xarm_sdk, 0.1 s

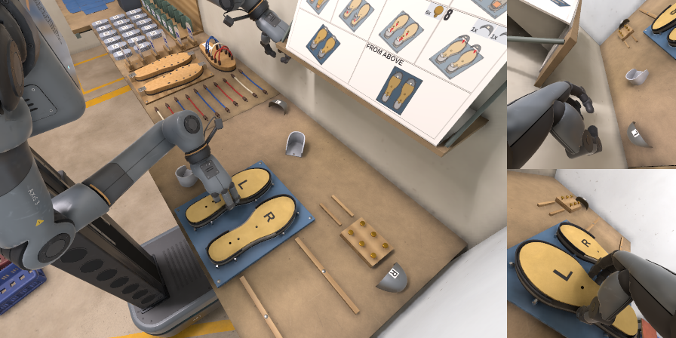R 302 -177 897, 3 3 -100, 8 -100 -2, 51, tips 16 11 124, 27 80 125, 6 76 124, -13 42 57. L 653 79 1057, 21 5 -98, -37 93 -3, 12, tips 17 -26 107, 26 -66 109, 6 -44 75, -13 -40 66. Base. Camera 199 -577 1529, 27 54 -79, 86 -51 -6
right.set_servo_cartesian([301.6, -177.2, 896.7, -178.6, -1.7, 4.6])
right.set_gripper_position(453)
right.move_thumb(16.4, 10.6, 123.6)
right.move_index(26.6, 80.4, 124.7)
right.move_middle(5.6, 76.3, 124.3)
right.move_ring(-13.5, 42.0, 57.1)
left.set_servo_cartesian([652.7, 78.8, 1057.0, -178.2, 12.3, -157.6])
left.set_gripper_position(108)
left.move_thumb(17.4, -26.4, 107.3)
left.move_index(25.7, -66.4, 109.1)
left.move_middle(5.6, -43.8, 74.6)
left.move_ring(-13.1, -40.4, 66.2)
base.move(0.0, 0.0, 0.0)

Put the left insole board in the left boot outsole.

right.set_servo_cartesian([301.4, -177.1, 894.9, -178.1, -1.9, 4.5])
right.set_gripper_position(325)
right.move_thumb(17.5, 21.3, 123.1)
right.move_index(26.1, 75.4, 124.3)
right.move_middle(5.6, 71.8, 123.9)
right.move_ring(-13.2, 41.2, 57.6)
left.set_servo_cartesian([652.9, 78.4, 1056.8, -178.2, 12.2, -157.6])
left.set_gripper_position(110)
left.move_thumb(17.4, -26.6, 107.3)
left.move_index(25.9, -66.7, 109.0)
left.move_middle(5.6, -43.8, 74.7)
left.move_ring(-13.2, -40.4, 66.3)
